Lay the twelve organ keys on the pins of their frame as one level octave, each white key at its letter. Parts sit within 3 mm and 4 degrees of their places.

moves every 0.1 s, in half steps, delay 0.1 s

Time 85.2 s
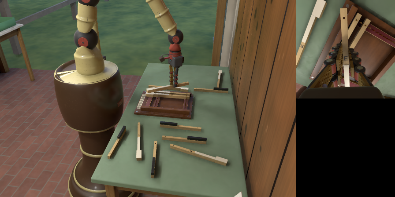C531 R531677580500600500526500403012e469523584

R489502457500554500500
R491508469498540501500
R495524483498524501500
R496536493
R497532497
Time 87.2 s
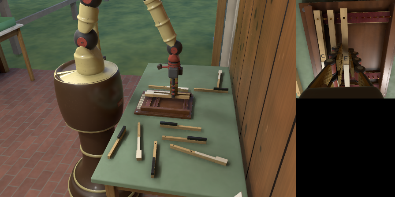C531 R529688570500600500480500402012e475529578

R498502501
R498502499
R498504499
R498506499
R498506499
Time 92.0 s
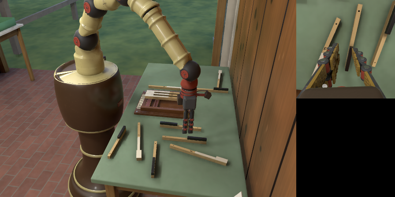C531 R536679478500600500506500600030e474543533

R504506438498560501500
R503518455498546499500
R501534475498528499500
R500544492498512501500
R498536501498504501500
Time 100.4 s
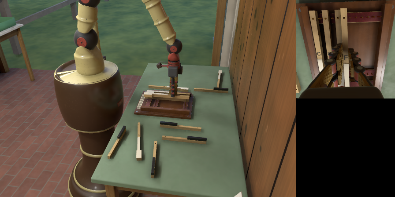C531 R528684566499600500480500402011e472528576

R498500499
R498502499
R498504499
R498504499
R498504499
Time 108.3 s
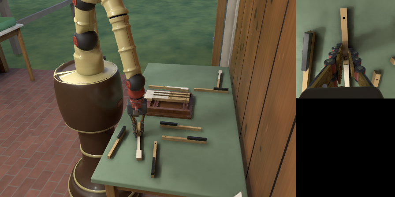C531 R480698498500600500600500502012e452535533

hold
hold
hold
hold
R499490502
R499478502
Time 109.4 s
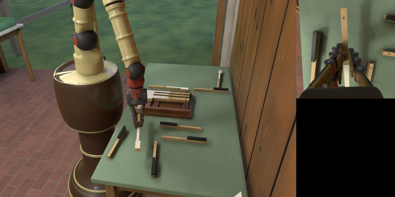C531 R481683499500600500600500496011e447526540

R547466567500550500500
R558486581502562499500
R562494588502570499500
R563498592502572499500
R563498592501572498500
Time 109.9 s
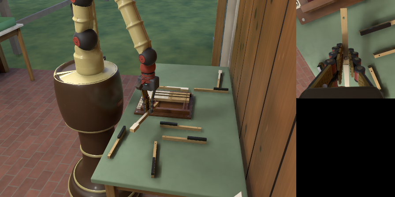C531 R495677518499600499584500446011e450521553

R563498592501574498500
R562498590501574498500
R564498589503572497500
R564498589503572497500
R562498588501570498500
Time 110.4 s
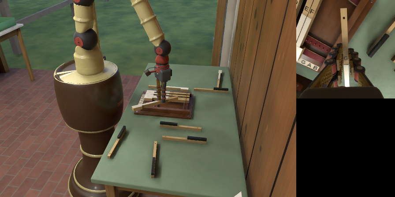C531 R513677542500600499531499405011e458521565

R558500583501566498500
R545504568503554497500
R531512549504540499500
R518526526504524499500
R505538509502510499500
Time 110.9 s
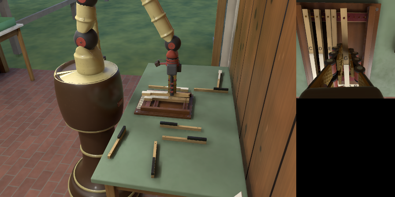C531 R526679560500600500483500402011e466524574

R500532500
R498518501
R498506501
hold
hold
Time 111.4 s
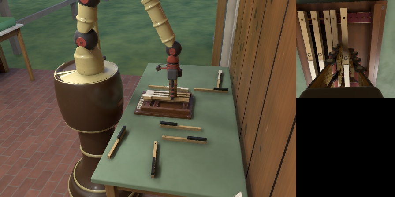C531 R527685560500600500480500402011e471528573

hold
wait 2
R496496495
hold
R497498497
hold
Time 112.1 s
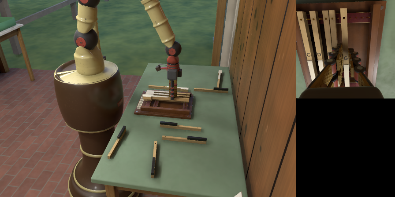C531 R527685560500600500480500402011e471528573

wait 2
R498498499
R498500499
R498502499
R498504499
R498504499
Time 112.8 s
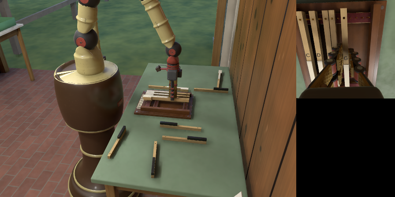C531 R527686560500600500480500402011e472529573

R498504499
R498504501
R496504501500502500500
R496504501
R498502501
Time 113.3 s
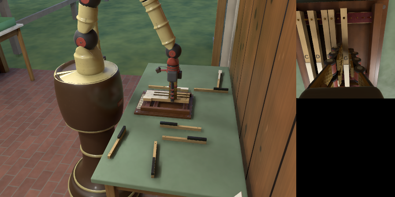C531 R527688560500600500480500402011e473530572

R498502499
R498502499
R498504499
R498506499
R498508499
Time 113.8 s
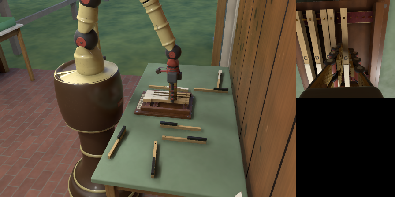C531 R527690560500600500480500402011e474531572

R498506499
R498502499
R498500499
hold
hold
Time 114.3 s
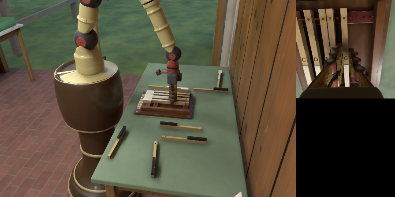C531 R527691560500600500480500402011e475532572

R498500501500500500510
R498500501500502500504
hold
hold
R498498499
hold
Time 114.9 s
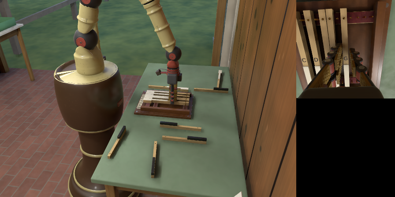C531 R527692560500600500479500402018e475532572

hold
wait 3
R496490499
R498478501500500500515
R501456502
R506440505500504500500
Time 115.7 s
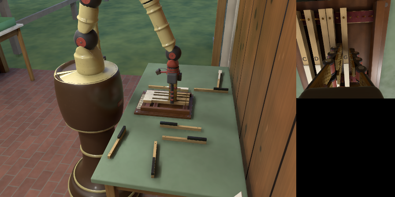C531 R527690560500600500479500402015e474531572

R520442517500512500500
R538458535500524500500
R562478554500536500500
R581492568500546500500
R590498577502552499500
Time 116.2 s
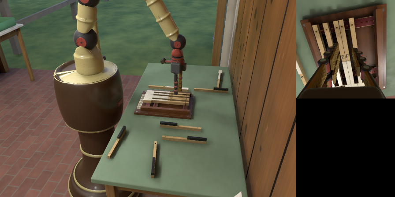C531 R535678567500600499463500407030e472527578

R591498579502554499500
R591496579501556498500
R589496580501556498500
R591496581501554498500
R593498581501554498500
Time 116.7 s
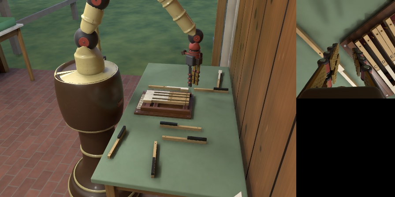C531 R561679589499600499422499437030e486536588

R591498579501556498500
R591498579501556498500
R591496579501554498500
R591496579501554498500
R590498577501554498500
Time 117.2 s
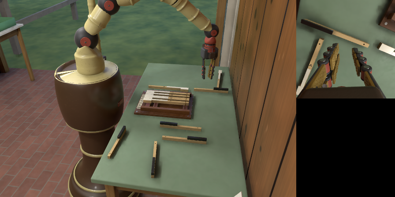C531 R586679611499600499401499483030e500551600

R585500575501552498500
R568512561501542496500
R549524544501532496500
R526538524501518498500
R511544509501508498500
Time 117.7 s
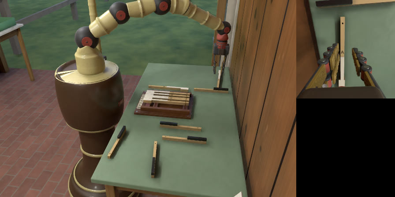C531 R607682629499600499403499526030e512573609

R500536500
R497518497
R497504497
Re508514500
hold
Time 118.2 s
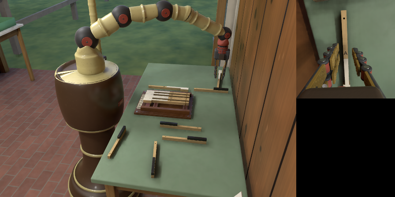C531 R609690630500600499404500529030e514580610

hold
hold
R496496499
hold
R494494500
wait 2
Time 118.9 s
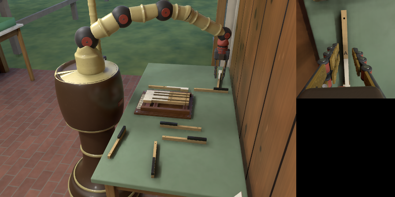C531 R609690630500600499404500529030e514579610

hold
R498508499
R498522499
R497528497502502499500
R498526499
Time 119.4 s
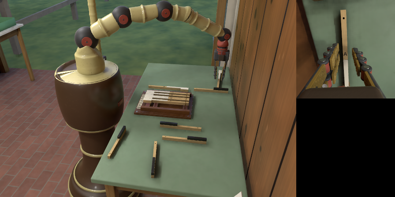C531 R609693630500600499404500529030e515581610

R498516499
R496508499
hold
R496498499
R498496499500500500470
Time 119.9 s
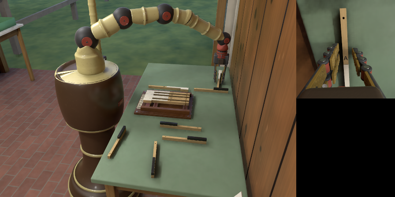C531 R609698630500600500405500530030e515584610

hold
hold
R496496499
hold
hold
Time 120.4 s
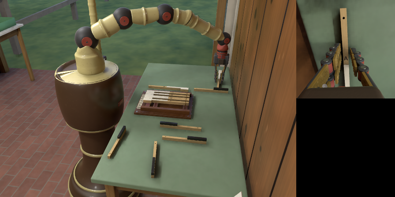C531 R609698630500600500405500530018e515584610

hold
hold
hold
hold
hold
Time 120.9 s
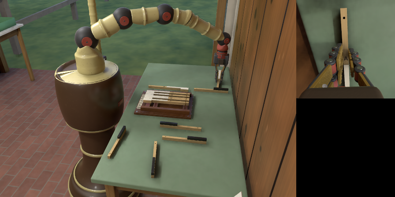C531 R609698630500600500405500530011e515584610

hold
R498488499
R498478499
R497454497
R493432496500498500500
R486416489500494500500
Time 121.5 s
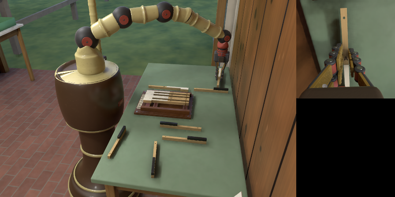C531 R609692630500600500405500530011e515581610

R473420479500486500500
R454440457500474500500
R434464438500464500500
R418484422501456502500
R410492416499450502500
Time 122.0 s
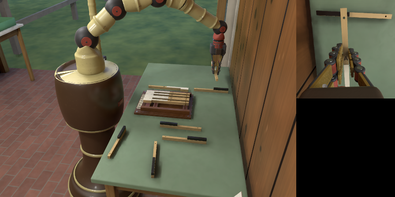C531 R598677620501600500400501507011e506560605

R406496415499448502500
R406496415499448502500
R407496413499448502500
R407496413499448502500
R408496415499448502500
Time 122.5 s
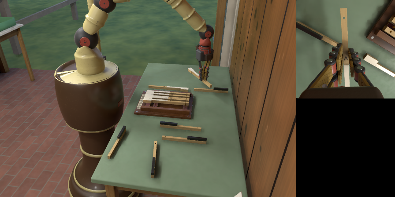C531 R573677597501600500408501460011e493542593

R408496415498448501500
R408496415498448501500
R405496414499448502500
R407496413499448502500
R410496414499448502500
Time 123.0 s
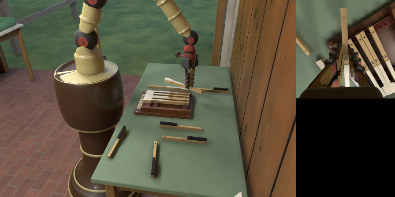C531 R548677574501600500438501421011e480530582

R411496418499448502500
R416496423498452501500
R431502437498462501500
R451512454499472502500
R474526475499484502500
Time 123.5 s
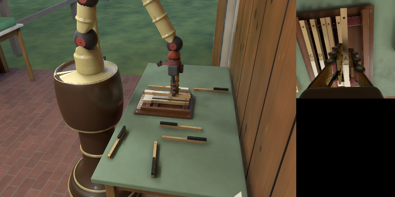C531 R527678555501600501476501403011e468524572

R488538489
R497532497
R500516500
R496504501
R496498499
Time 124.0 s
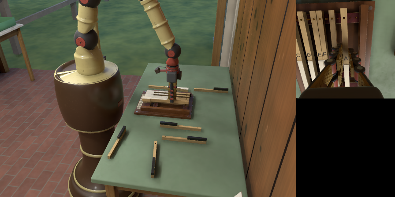C531 R525685553500600500480500402011e471528569

hold
hold
hold
hold
hold
